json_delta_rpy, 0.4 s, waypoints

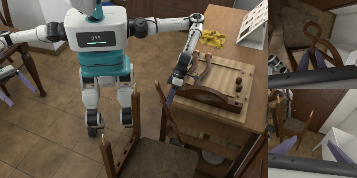R 436 -346 1035, 52 67 -53, 85 -45 27, 128. L 435 355 908, 46 -34 -82, 85 -11 52, 24. Base. Camera 1215 184 1880, -69 0 -73, 3 100 -3

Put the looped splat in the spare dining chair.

{"right": {"position": {"x": -0.2, "y": -0.1, "z": 0.1}}, "left": {"position": {"x": 10.5, "y": -134.6, "z": -71.0}, "rotation": {"roll": -13.3, "pitch": 12.8, "yaw": -18.3}, "grip": 0.00}, "base": {"forward": -0.2, "left": 0.0, "turn_left": 0.0}}
